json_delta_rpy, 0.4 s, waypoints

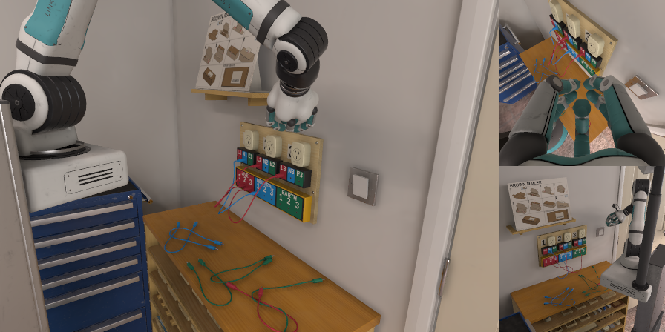R 425 -369 496, 68 39 -62, -17 -74 -65, 21, tips 0 -18 147, 18 -6 147, 9 13 147, 12 -17 93, -15 -5 147. Camera -250 -697 593, 81 53 -26, 55 -84 2

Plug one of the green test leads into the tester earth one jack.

{"arm": {"position": {"x": 28.5, "y": -9.6, "z": -123.8}, "rotation": {"roll": 12.2, "pitch": -7.3, "yaw": -23.6}, "thumb": {"thumb_x": 0.0, "thumb_y": 0.1, "thumb_z": 0.0}, "index": {"index_x": -0.3, "index_y": 0.2, "index_z": -0.1}, "middle": {"middle_x": 0.3, "middle_y": 0.2, "middle_z": 0.2}, "ring": {"ring_x": 0.1, "ring_y": -0.1, "ring_z": 0.0}, "little": {"little_x": 0.2, "little_y": -0.3, "little_z": 0.3}}}
